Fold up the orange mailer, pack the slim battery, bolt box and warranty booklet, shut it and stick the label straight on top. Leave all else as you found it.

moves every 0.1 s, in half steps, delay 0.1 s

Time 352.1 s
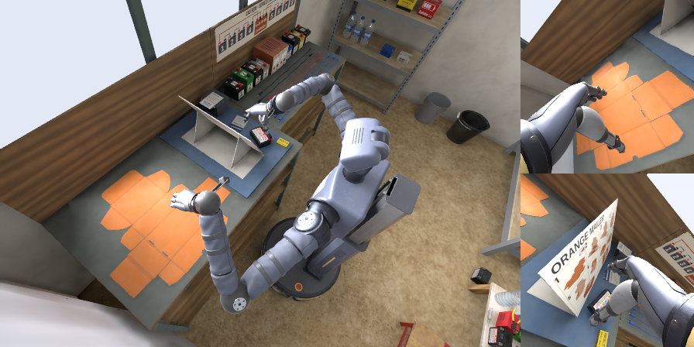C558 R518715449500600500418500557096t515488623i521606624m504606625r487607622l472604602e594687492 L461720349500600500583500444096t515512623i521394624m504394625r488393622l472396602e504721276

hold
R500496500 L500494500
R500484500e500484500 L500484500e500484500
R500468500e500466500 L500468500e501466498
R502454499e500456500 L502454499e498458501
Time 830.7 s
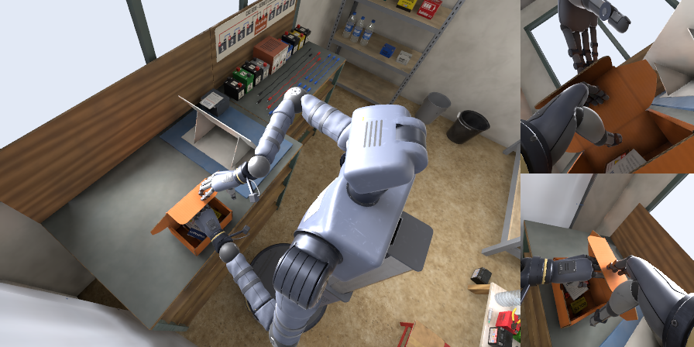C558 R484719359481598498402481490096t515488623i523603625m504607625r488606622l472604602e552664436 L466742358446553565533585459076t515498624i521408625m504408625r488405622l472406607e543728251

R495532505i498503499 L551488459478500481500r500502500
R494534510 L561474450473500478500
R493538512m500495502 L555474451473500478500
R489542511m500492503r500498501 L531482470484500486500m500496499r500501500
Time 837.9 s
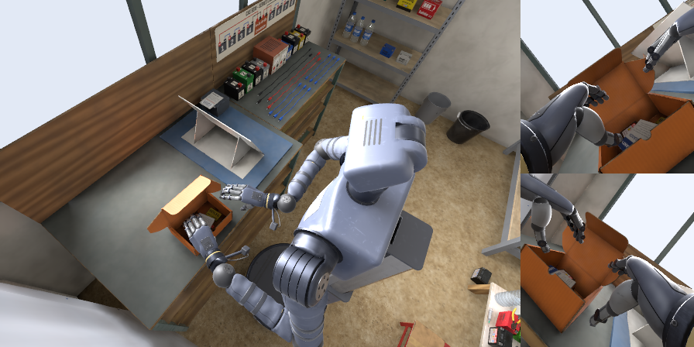C558 R499740364432572515430430515096t515488623i522607624m504607626r487607621l472604602e595717420 L467737332471574561541567438076t515498624i521408625m504408625r487407622l472406607e554723242

L476494453497530482500
L475492457495530483500
L477492455496528485500
L479492456498526484500
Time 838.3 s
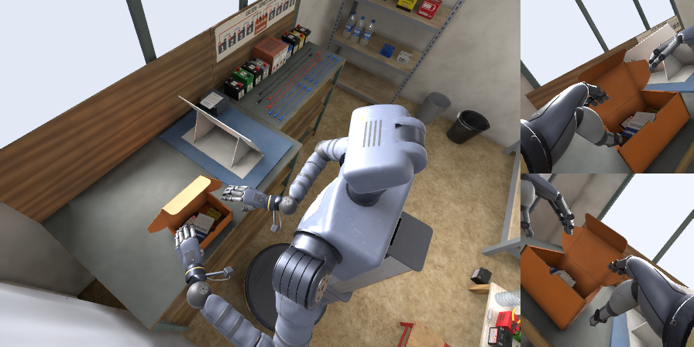C558 R499741365432572515430431516096t515488623i521606624m504607626r487607621l472604602e595717420 L463736324492578562534561429076t515498624i521408625m504408625r487407622l472406607e538717230

R499500498 L488494472499516490500
L495496491
L500500500
hold
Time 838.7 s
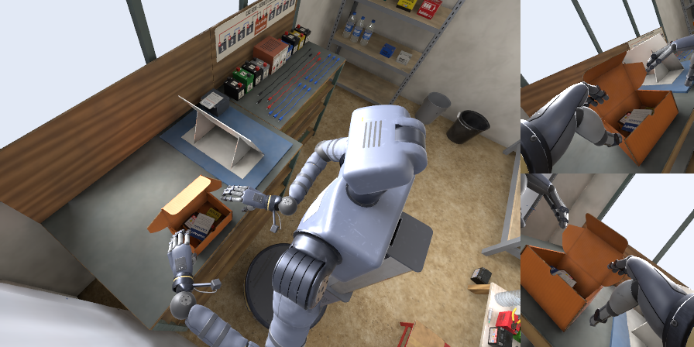C558 R499741364432572515430431516096t515488623i521606624m504607626r487607621l472604602e595717420 L462735320500578562532559426076t515498624i521408625m504408625r487407622l472406607e533715228

hold
hold
hold
R498500501 L500502500
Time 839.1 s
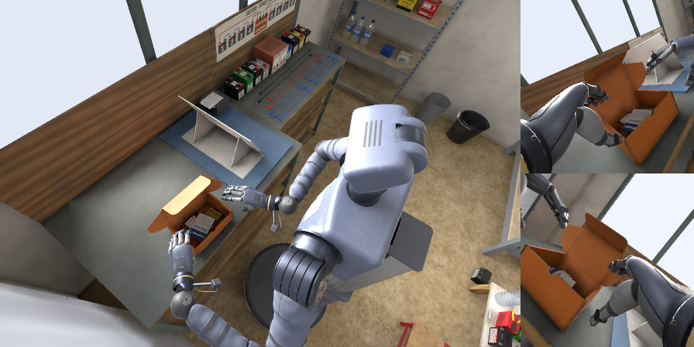C558 R499741364432572515430431516096t515488623i521606624m504607626r487607621l472604602e595717420 L462735320499578562532559426076t515498624i521408625m504408625r487407622l472406607e533715228

hold
hold
hold
hold
R475496476501508504500t500507501i500492501m500491499r500491500l500494503e468518467 L472480506497512490500t500497500i500502500m500501500r500502500l500502501
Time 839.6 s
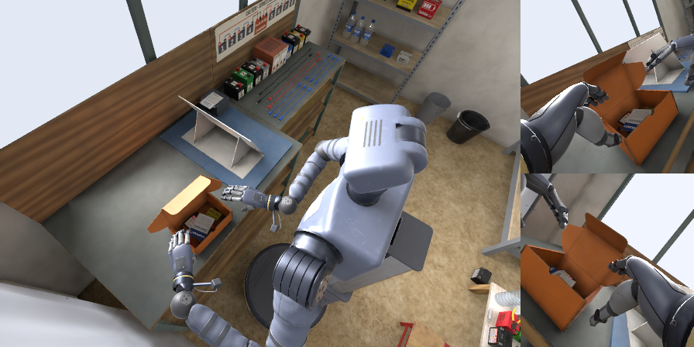C558 R498741364432572515430431516096t515488623i521606624m504607626r487607621l472604602e595717420 L462735320499578562532559426076t515498624i521408625m504408625r487407622l472406607e533715228

R447492452502516508500t500511501i500488501m500488499r500487500l501491505e438536428 L447462511495522481500t500491501i500504501m500502500
R432490442504520507500t500513501i500488501m500488500r500488500e431536409 L434456510494526477500t500496500i500502500m500501500
R430490443504522507500t500505500i500493499r500495500l500494503e434528404 L434456508493526475500t500501500m500501500
R436490443503520510500t500505500i500499499m500494500r500495500l500499501e436518404 L438452509494524477500
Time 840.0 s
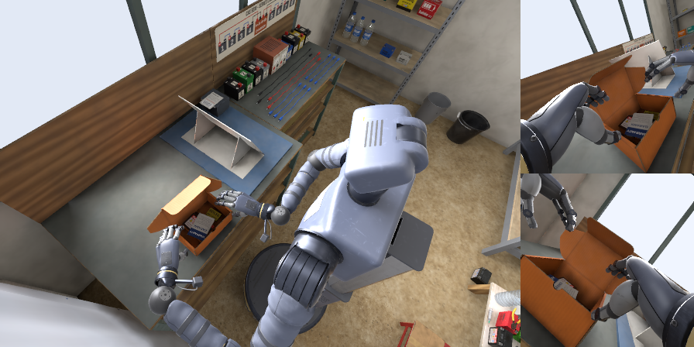C558 R487739355431568525436427523079t515500624i521593626m504595625r487594621l473596607e581724402 L452728322520579558527552419068t515493625i521411626m504409625r488409622l472408608e508709231

R441490452503518510500t500501500i500501500m500499500l500497501e440508411 L441452512494524479500
R445492482503512510500t500510500i500497500m500498500e452498447 L437454520494524479500
R446496513505506511500t500502500i500497500m500499500e464490483 L429456528495522481500
R447500532505502511500t500507500i500496500m500497500e472486506 L423464544496514487500
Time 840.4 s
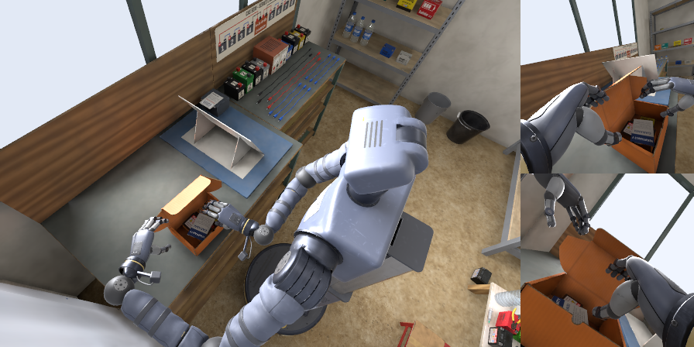C558 R474737348430562535444422528071t515506625i521591626m504591625r487591621l473590609e570724390 L439717324544576548520544413071t515496624i521410625m504410625r488409622l472408608e485702245

R450500537505500511500t500497500i500499500m500499500 L421476559498506494500
R454500538505500511500 L425482565
R460498534505500511500i500501500 L430490563
R476500519 L452518551
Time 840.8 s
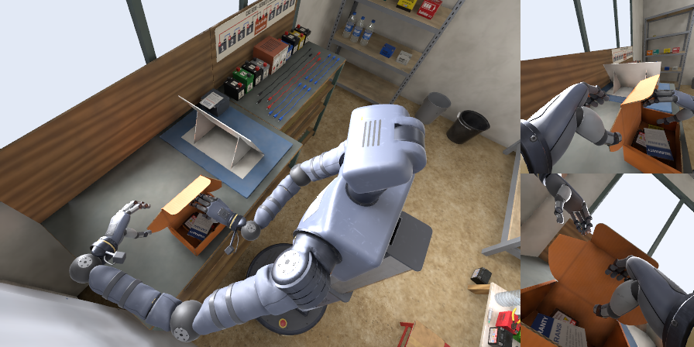C558 R463736356425554538451416525070t515505625i521589626m504590625r487591621l473589609e565721392 L422712337550574545517542411072t515496624i521410625m504410625r488409622l472408608e471693267

R491500507 L475550536
L496570522
R501498498 L511572509
L525546493
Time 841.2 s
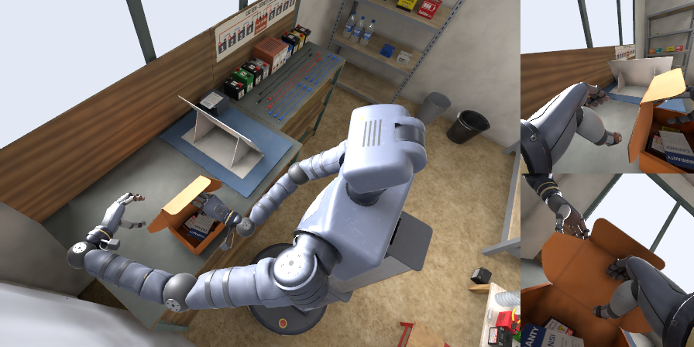C558 R460736358424553538453415524071t515504625i521590626m504590625r487591621l473589609e564721392 L419726344550574545517542411072t515496624i521410625m504410625r488409622l472408608e470693276

L535516478
L544502473
L550500478
L551500488499500498500
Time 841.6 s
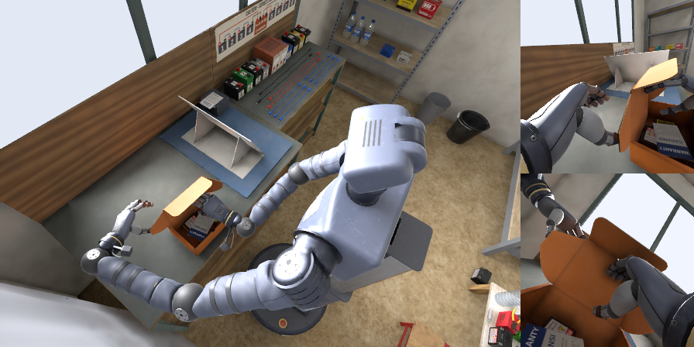C558 R460736358424553538453415524071t515504625i521590626m504590625r487590621l473589609e564721392 L426728340549575545517542411071t513496624i521410625m504410625r488409622l472408608e477702265

L552502500
L551502511t504500500e528520467
Rr500501500 L549500519e524516475
L544500529t504499500
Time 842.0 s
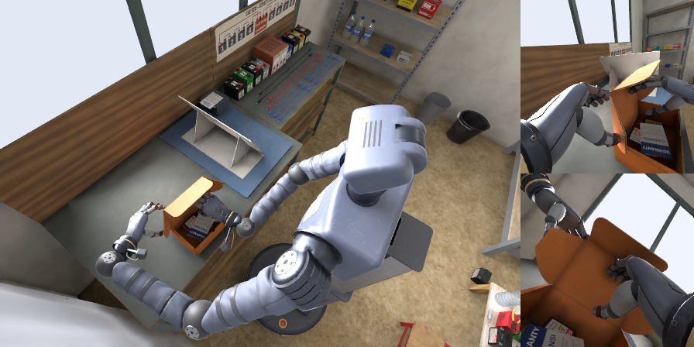C558 R460736358424553538453415524071t515504625i521590626m504590625r487590621l473589609e564721392 L438728341549575545518542411073t513498624i521410625m504410625r487409622l472408608e483706258

Rr500501501 L536500533t504498500
Rr500501500 L521500523
L507500510t504496501
hold
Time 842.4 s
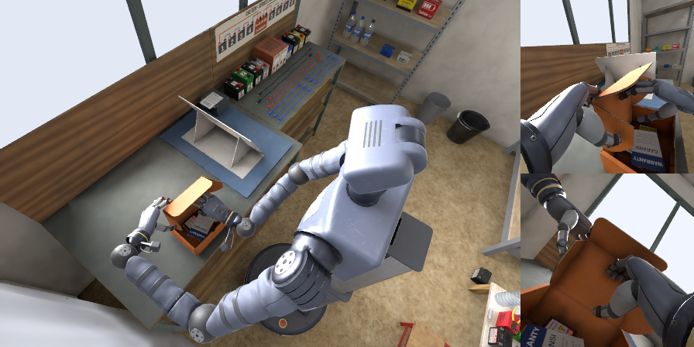C558 R460736358424553538453415524071t515504625i521590626m504590625r488591622l473589609e564721392 L443728345550574545518542411074t515498624i521410625m504410625r487409622l472408608e485708258

Lt503496501
hold
hold
R502500501r500499500
R503500503
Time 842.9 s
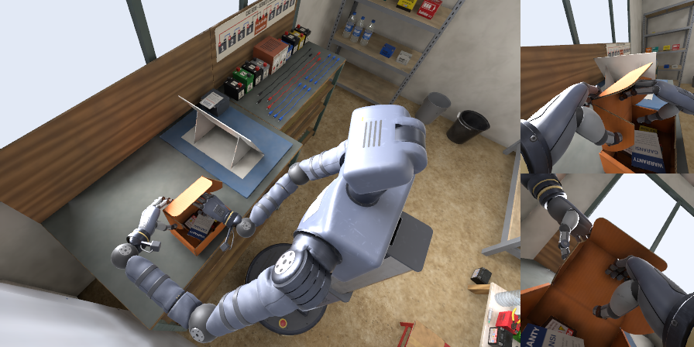C558 R460736358424553538453415524071t515504625i521590626m504590625r487591621l473589609e565721392 L443728346550574545518542411072t516497625i521410625m504410625r487409622l472408608e485708258

Lt501497500
hold
hold
R543498498495494491500t500491500i500509500m500509500r500509500l500507497 L507498509t501497500
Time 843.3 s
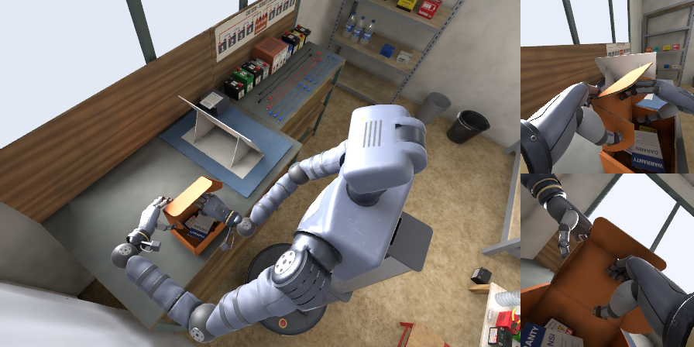C558 R461736358424553538453415524071t515504625i521590626m504590625r488590621l473589609e565721392 L443728346550574545518542411072t516497624i521410625m504410625r487409622l472408608e485708258

R584498495492488479500t500484498i500516498m500516500r500515500l499513495e558512552 L511498516
R601498499489486476500i500514498m500515500r500514500l499512495e564508557 L510498514
R600498501489486476500i500507499r500509500e565504554
R594498515491484476500i500502500l499507496e567494562
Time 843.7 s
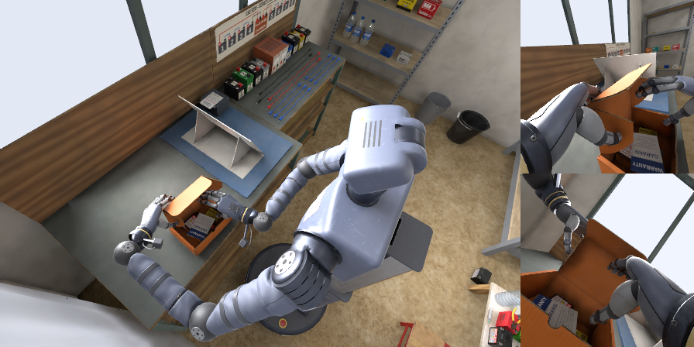C558 R481737357431567527437426524096t515489623i521606624m504606625r487606622l473600605e578723403 L444728348550574545518542411072t515496624i521410625m504410625r487409622l472408608e485709259

R584498533493482475500r500501500e567480575
R565498561494482479500e563460592
R545500587495480481500e560440604
R536500598495480483500e561424606
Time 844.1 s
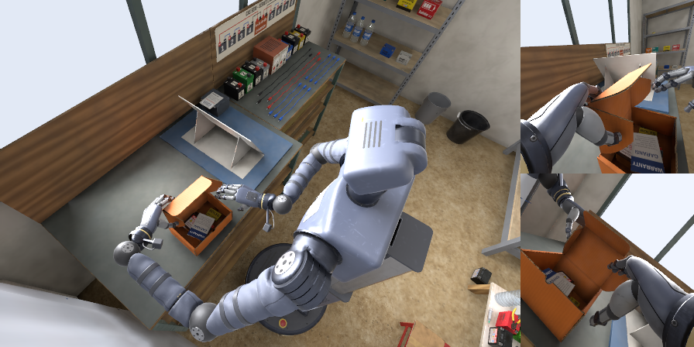C558 R496737369441579514423439517096t515488623i521606624m504606625r487607622l473602604e593714423 L444728348550574545518542411071t515496624i521410625m504410625r488409622l472408608e485709259

R526500594496480485500e557416594
R494508574497478488500e529428567
R463512548498478494500e496452538
R463510508 L500502500t501498501
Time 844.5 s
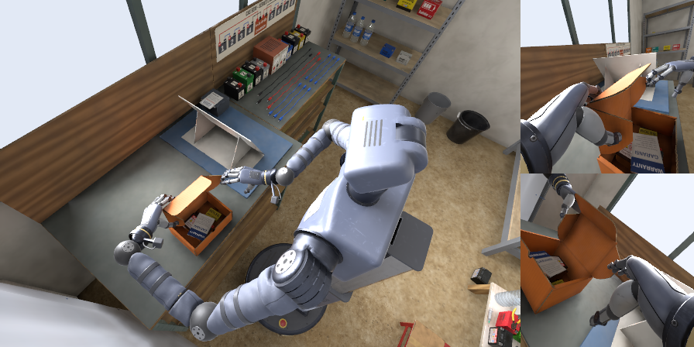C558 R496738384446584503416446505096t515488623i521606624m504606625r487606622l473602604e599700438 L444728348550574545518542411071t515496624i521410625m504410625r488409622l472408608e485709259

R481506476
R489506460501500504500
R487506460502500508500m499502500r502501500 L503500497
R482508464501500512500r502501500 L501502489500504500500t500499500r500503500l500502501
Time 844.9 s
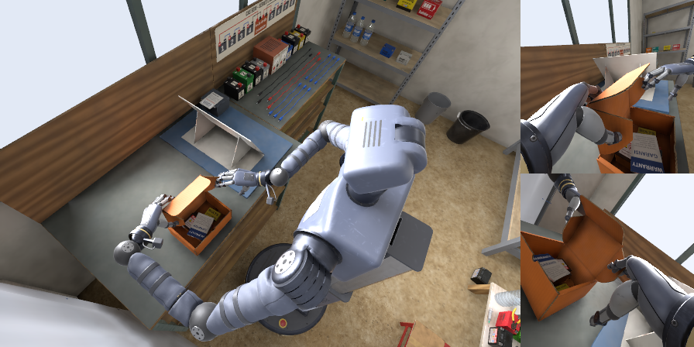C558 R492740378444583503417444504096t515488623i521606624m505606625r487607622l473602604e595704434 L444728348550574545518542411071t515496625i521409625m504410625r488409622l472408608e485709259

R479510470500502515500m499501500r502501500 L497504482500508500500t500496500i500504500m500502500r500506500l500505501
R486506481 L496502487t500491500i500507501m500503500
R496502493m499500499 Lt500488500i500509501m500504500
Re495494504 Lt500492500i500507501m500502500
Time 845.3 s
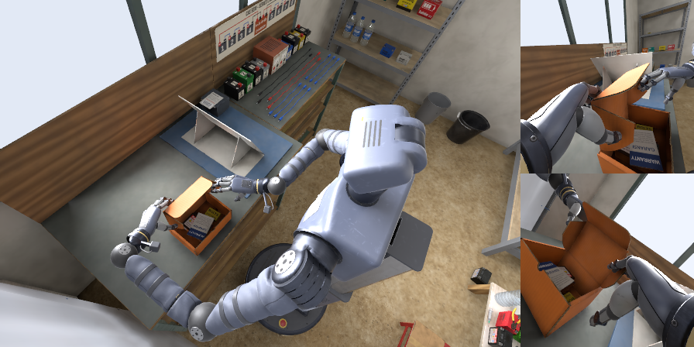C558 R489741374439579503421438505096t515488623i521606624m504606625r487607622l473602604e594709429 L444728345551574543515542410066t515492625i520410626m504412625r488415622l472413609e485708259

R500500500500498500500 Lt500496500i500507500m500502500r500502500l500502500
Rm498501500 Lt500500499r500503500l500503500
Rr502501499 Lt500501500i501505500
R499500498500500500500 Lt500502500i501504500
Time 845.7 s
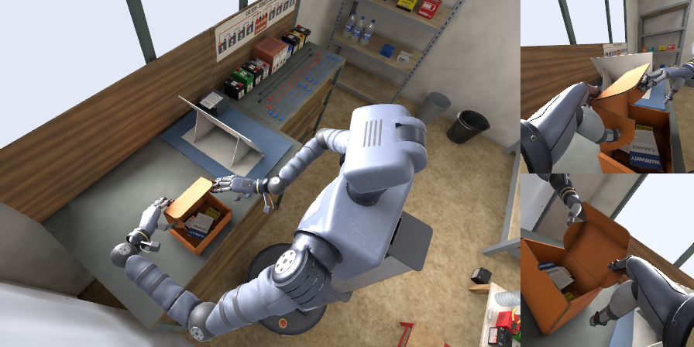C558 R489741374438579503421438504096t515488623i521606624m504606625r487607622l473602603e594708430 L444728345551574543515542410064t515491624i520411625m504414625r488417622l472416609e485708259

Li501503500m500499500
Rm499501500 Lt501501500
hold
Lt501501500i500503500
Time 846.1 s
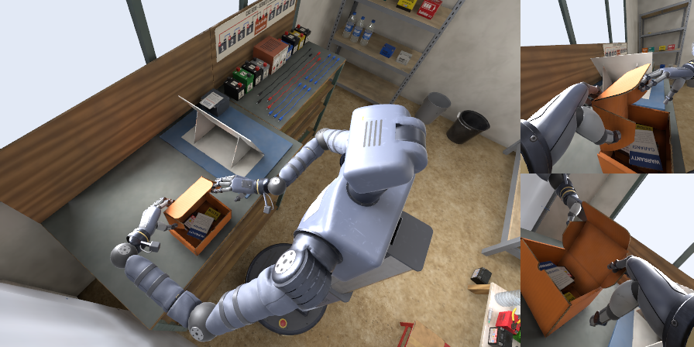C558 R489741374438578503422438505096t515488623i521606624m504607625r487606621l472602603e594709430 L444728345551574543515542410067t515494625i521411625m504413625r488418622l472416609e485708259

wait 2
Li500502500
Rr503502500
hold
Rm499500500
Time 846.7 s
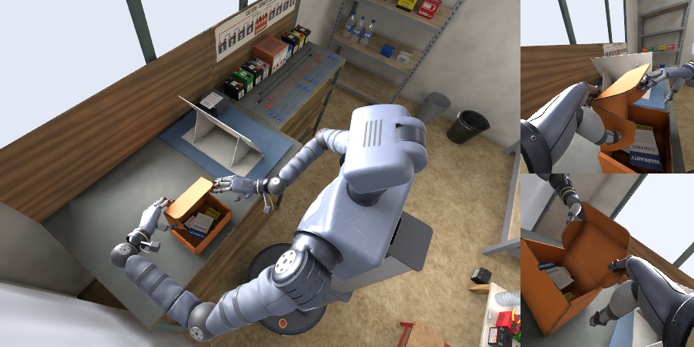C558 R489741374438579503422438505096t515488623i521606624m504607625r487607622l472603603e594709430 L444728345551574543515542410068t515495625i520411625m504413625r488418622l472416609e485708259

hold
hold
Rr503501499
hold
hold
hold
hold
Rr503502499
hold
hold
hold
hold
Rr503502500
hold
Rm499500499
hold
hold
Rm499500500
hold
Rm499501500
hold
Rr503502499
Rm498501500
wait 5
Rm498501501
hold
Rr503501499
Rm498499500
hold
Rr503502499
hold
Rm498499499
hold
hold
hold
Rr503502500
Rm499501500
hold
hold
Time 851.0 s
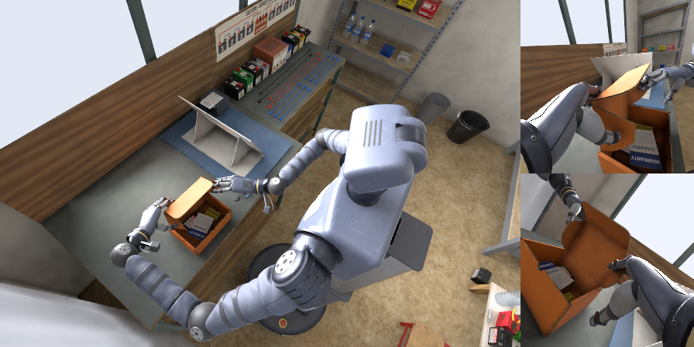C558 R489741374438578504422438505096t515488623i521606624m504606626r488607622l472603603e594709430 L444728345551574543515542410068t515495625i520411625m504413625r488418622l472416609e485708259

hold
Rm498501500
hold
Rr503502499
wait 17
Rm498500501r503502500
hold
hold
hold
Rm499500499r503502499
hold
hold
R518500497m498500500r503502499
R536500496m498500500
R546500495 Lt500499500
R546498495r503501499 Lt499502500i500497500m500497500r500492500l501494500
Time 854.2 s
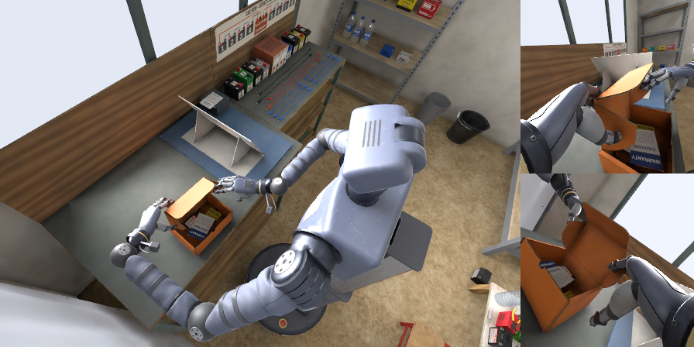C558 R493741373439579503421438504096t515488623i521606624m504607625r488608622l472603603e599708430 L444729345551574543515542410067t516495625i521413625m504413625r488418622l472416609e485708259

R543498505499500498500
R535498519499504496500e525484516 Lr500493500
R522496535500510494500 Ll500497499
R510494549500512492500r501500500
